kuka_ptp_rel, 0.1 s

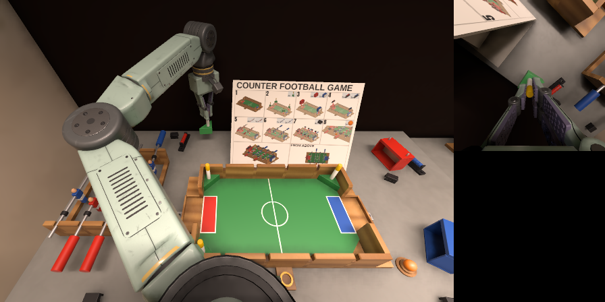R joints -45 102 81 75 81 101 110, 818 72 148, 0 0 -100, -62 78 0, 10. Torso joints 617. Base. Head 0 46. Camera 237 0 547, 69 0 -72, 0 -100 0

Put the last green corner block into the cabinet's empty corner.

PTP_REL {A1 -3.00, A2 1.82, A3 -0.35, A4 4.73, A5 -2.83, A6 -0.58, A7 -1.95}
GRIP(0.0)
